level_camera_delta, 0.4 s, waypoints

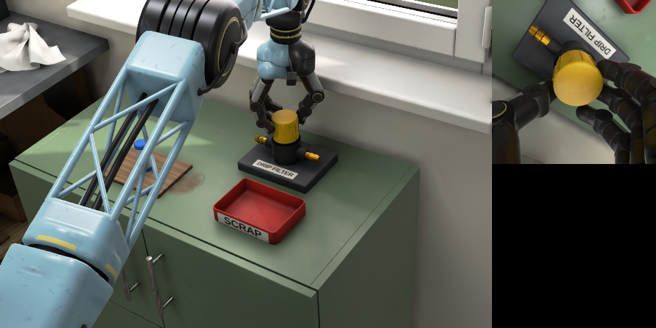R -3 897 1350, -6 100 -1, -100 -6 -3, 38, tips 0 -29 176, 30 33 178, 0 32 178, -30 14 174. Camera 1815, -6 60 80, 100 9 0

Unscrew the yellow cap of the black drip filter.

R497498502500485500485t500521492i500485496m500486497r500500500
